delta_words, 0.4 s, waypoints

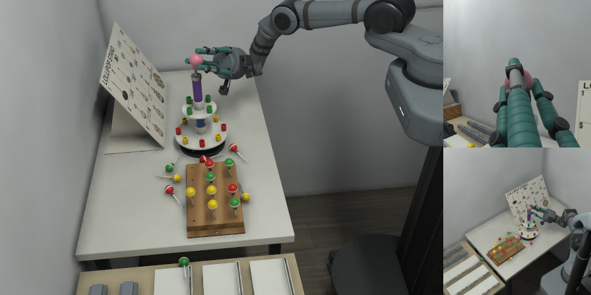R -97 604 1138, -56 -46 -69, -44 -53 72, 36. Base. Camera 906, -3 63 78, 100 4 0

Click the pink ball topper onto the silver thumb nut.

R left 3 down 3 away 2 tipnear 1 tipright 2 close 6 B500500500
